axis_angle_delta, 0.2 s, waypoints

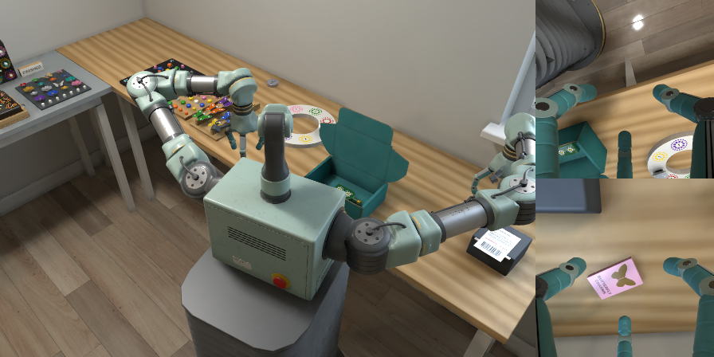R 577 -452 84, -1 1 -100, 75 66 0, 99, tips 0 -57 147, 50 28 146, -50 29 146. L 331 278 160, 0 1 -100, 7 100 1, 73, tips 0 45 147, 39 -22 146, -38 -22 146. Base. Camera -605 -355 1032, 64 38 -66, 49 -87 -3

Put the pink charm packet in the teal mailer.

right position: 2.1 -1.4 -3.9; rotation: -0.13 -0.04 -0.99 5.0; gripper: 9.9; thumb: 0.0 0.0 0.0; index: 0.0 0.0 0.0; middle: 0.0 0.0 0.0
left position: 0.0 0.0 0.0; rotation: -0.92 -0.39 -0.03 0.1; gripper: 7.3; index: 0.0 0.0 0.1; middle: -0.1 0.0 0.0
base: 0.0 0.0 0.0
